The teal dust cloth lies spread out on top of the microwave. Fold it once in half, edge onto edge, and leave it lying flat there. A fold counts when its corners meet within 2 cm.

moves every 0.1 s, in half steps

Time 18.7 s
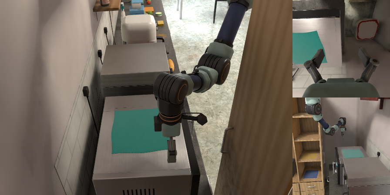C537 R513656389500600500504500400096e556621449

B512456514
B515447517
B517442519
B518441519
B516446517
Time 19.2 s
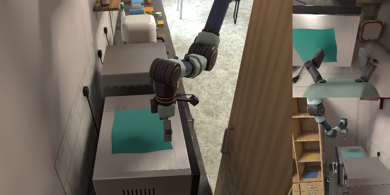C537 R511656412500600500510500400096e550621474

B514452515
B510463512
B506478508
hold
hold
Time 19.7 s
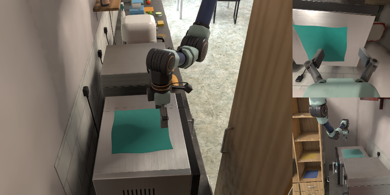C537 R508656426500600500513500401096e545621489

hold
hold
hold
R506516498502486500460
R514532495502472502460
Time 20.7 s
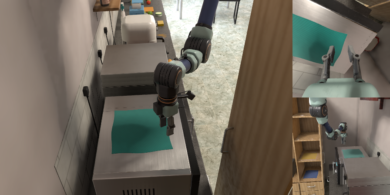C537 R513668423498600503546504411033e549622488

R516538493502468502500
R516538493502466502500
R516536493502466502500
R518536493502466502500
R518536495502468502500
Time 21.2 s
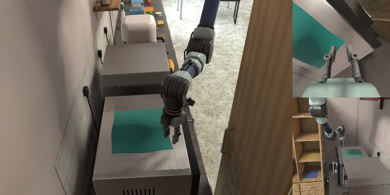C537 R518678421495600505571507430033e552623488

R510522495500482502500
hold
hold
R500498500500500500500
R500500502
R498504500
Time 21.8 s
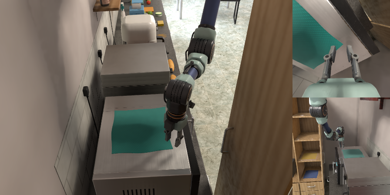C537 R519680420494600505577508436033e553623488

R498510502
R498510500
R498512502
R496510500
R498512502
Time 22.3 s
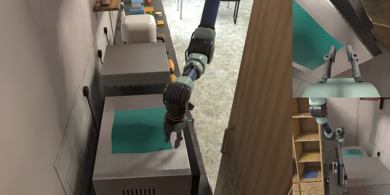C537 R518683421494600505577508436033e552623488

R498512500
R498512502
R498510500
R500512500
R500512500
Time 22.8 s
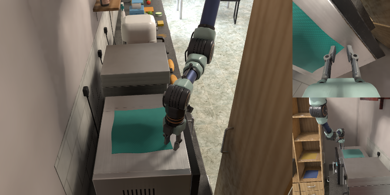C537 R518686421494600505577508436033e552623488

R500510500
R500512500
R500512500
R500512500
R500500500
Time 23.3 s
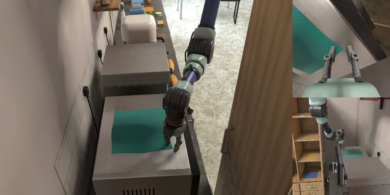C537 R518689421494600505577507436033e552623488

hold
hold
hold
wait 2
R488500507
R479500513
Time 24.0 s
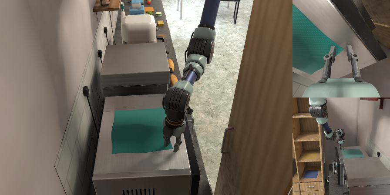C537 R517688421494600505577508436033e552623488

R481494515
R489488511
R491486509
R490486507
R491488509502500500500
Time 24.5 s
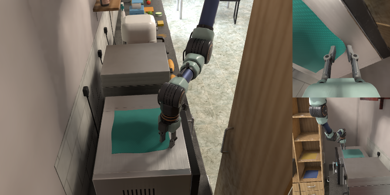C537 R513686424494600505577508436033e551624490

R489488509
R489490509
R491494509
R494504504
R500514500
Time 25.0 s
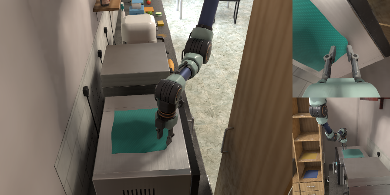C537 R511684426494600505577508436033e550625491

R508516493
R513514491
R509506491
hold
hold
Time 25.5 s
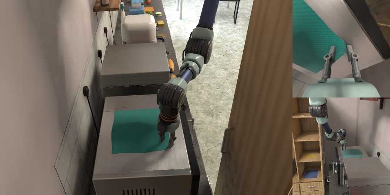C537 R513687425494600505577508436033e550624490

hold
R504502496500500500468
R508502493
R508500493
hold
hold
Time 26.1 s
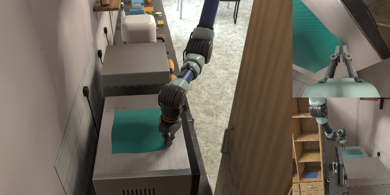C537 R514687424494600506577508436002e551624489

hold
hold
hold
R512464497486502505500
R524430498475504510500
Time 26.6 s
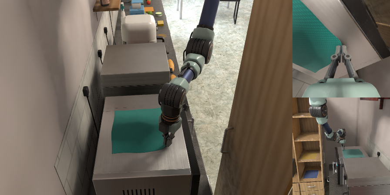C537 R515684423493600502576507436002e552625491

R526424506475508516500
R517434509479512519500
R509446511483516517500
R501456516483518517500
R492468525481520515500
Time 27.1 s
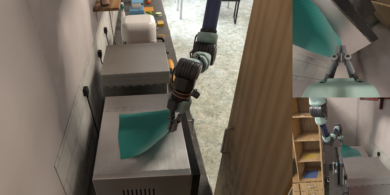C537 R518667426477596484568505426002e560634503

R483478539479520515500
R470480556479522511500
R463482571477526510500
R461488577477526510500
R464496585477526512500
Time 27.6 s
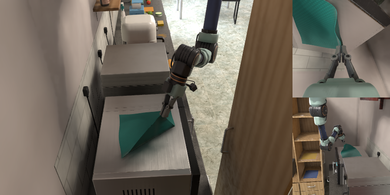C537 R511662441463588472551494414002e565640520

R470506584479528511500
R476516586479528511500
R484530585479526509500
R494538583478524505500
R509546580476526504500
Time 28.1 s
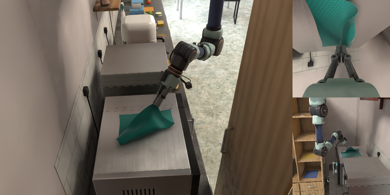C537 R506668463449579466531480407002e577643543

R523546569476526504500
R519530541484516503500
R507510514
R500500500500502500500
hold
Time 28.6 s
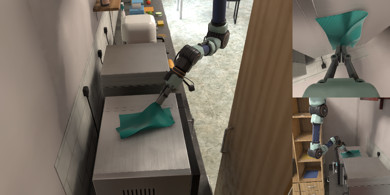C537 R509674473443574464520469407002e586641555

R500500498
hold
hold
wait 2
R516516525484506499500
R531532548470512500500
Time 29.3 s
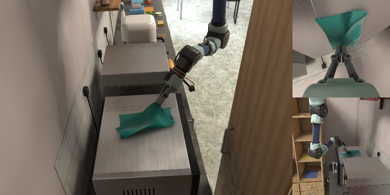C537 R510675474443573462518466408002e588640558

R542538553468516500500
R541534537474518502500
R538530527482518503500
R532526522488514503500
R519516513492508501500
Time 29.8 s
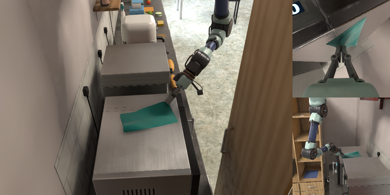C537 R520683484435563457506448415002e594634574

R513510507
R506504504
hold
hold
hold
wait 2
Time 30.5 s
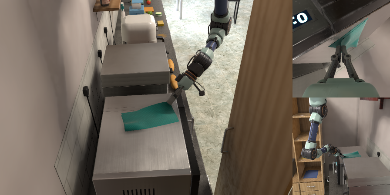C537 R521685485435562457505446416002e594633576

R500500500500500500512
hold
hold
hold
hold
hold
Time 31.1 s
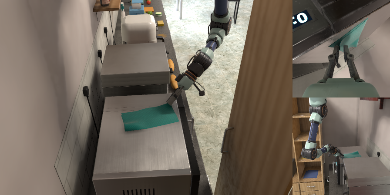C537 R521685485435562457505446416014e594633576

R504494502506498498500
R514482505513494489500
R516474503519492483500
R510476495523490478500
R499478482525488478500
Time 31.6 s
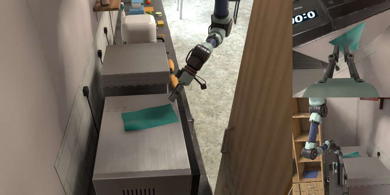C537 R524680485446576463504458409014e594634574

R490480473524486476500
R479480463524486476500
R467482456525488478500
R452484449527488478500
R440488444526488476500
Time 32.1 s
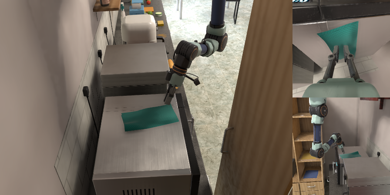C537 R516676474466591476509478403014e583642550

R432490443526488476500
R422494443525488478500
R418496447523488478500
R415500454523490480500
R413502458519492485500
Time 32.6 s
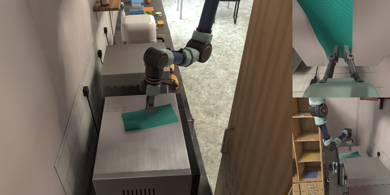C537 R495675460487599494517496401014e556639519

R411506464513494489500
R406508468508496493500
R404510473
R424508479
R465506490
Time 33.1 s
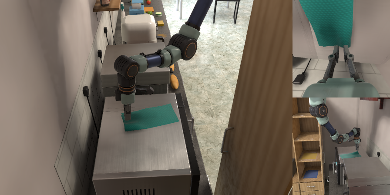C537 R473677453492600499519501402014e536626505

R492504499
hold
R500500500
R504512494498496500500
R509532487498492500500
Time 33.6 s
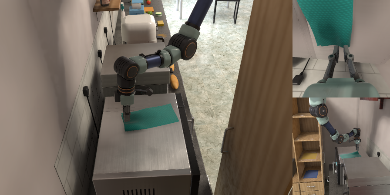C537 R473679453491600498521500402014e535626504

R509544489498492502500
R504542500500494502500
R497532510500498500500
R497522508
R498514504
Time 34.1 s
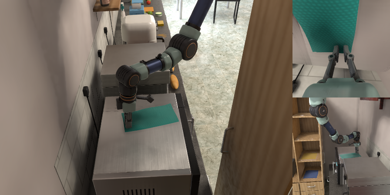C537 R474688453491600498524500403014e536627505

R500508500
hold
hold
R500492502
R500470502
R500454500
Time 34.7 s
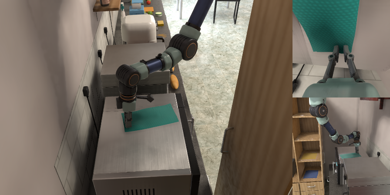C537 R474685453491600498524500403014e536627505

R500450498
R500462500
hold
R500496500
hold
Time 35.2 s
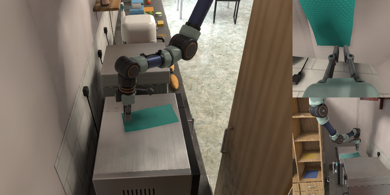C537 R474678453491600498524500403014e536627505

hold
R539488519498500504540
R579474541497500510540
R602474553499500510540
R598470549499500510540
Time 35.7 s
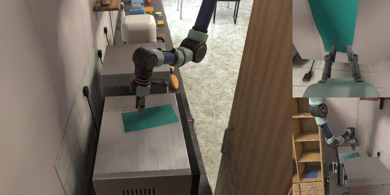C537 R489672461485599496524499403039e548635514

R595472548499500510500
R598472551499500510500
R598472551499500510500
R591472548499500510500
R558482530
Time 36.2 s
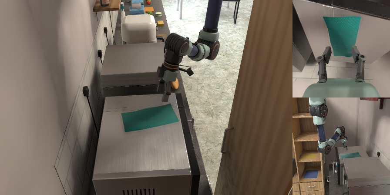C537 R513665473474596493525500403060e568642531

R521494511
hold
hold
hold
hold
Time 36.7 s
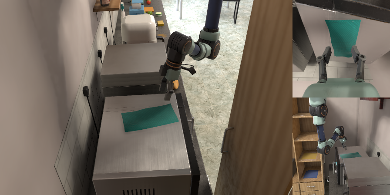C537 R514664474475597494525500403060e570643532

hold
hold
hold
hold
hold
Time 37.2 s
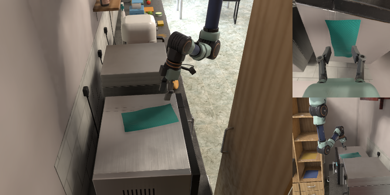C537 R514665474475597494524500403060e570643532

done
